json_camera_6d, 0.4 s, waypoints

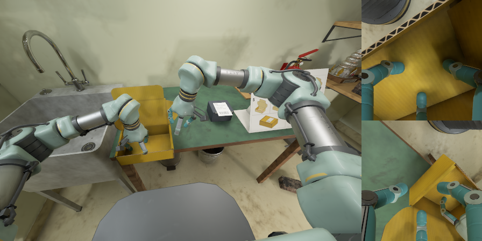R -9 23 544, -21 69 69, -92 10 -38, 54, tips 0 -34 147, 31 18 147, -31 18 147. L -188 126 600, -1 72 70, -99 10 -11, 66, tips 0 45 146, 33 -20 144, -34 -20 145. Base. Head -9 43. Camera 521, 0 -72 -69
{"right": {"position": [-0.009, 0.023, 0.544], "rotation": [0.330, 0.713, -0.618, -0.921, 0.101, -0.375], "gripper": 0.054, "thumb": [0.000, -0.034, 0.147], "index": [0.031, 0.018, 0.147], "middle": [-0.031, 0.018, 0.147]}, "left": {"position": [-0.188, 0.126, 0.600], "rotation": [0.148, 0.690, -0.708, -0.989, 0.097, -0.112], "gripper": 0.066, "thumb": [0.000, 0.045, 0.146], "index": [0.033, -0.020, 0.144], "middle": [-0.034, -0.020, 0.145]}, "base": [0.000, 0.000, 0.000], "head": [-0.149, 0.759]}

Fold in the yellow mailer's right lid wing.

{"right": {"position": [0.027, -0.005, 0.554], "rotation": [0.584, 0.779, -0.228, -0.544, 0.167, -0.822], "gripper": 0.060, "thumb": [0.000, -0.038, 0.147], "index": [0.034, 0.019, 0.147], "middle": [-0.032, 0.019, 0.147]}, "left": {"position": [-0.188, 0.136, 0.608], "rotation": [0.142, 0.685, -0.715, -0.990, 0.097, -0.103], "gripper": 0.076, "thumb": [0.000, 0.046, 0.147], "index": [0.040, -0.023, 0.146], "middle": [-0.040, -0.024, 0.147]}, "base": [0.000, 0.000, 0.000], "head": [-0.149, 0.759]}
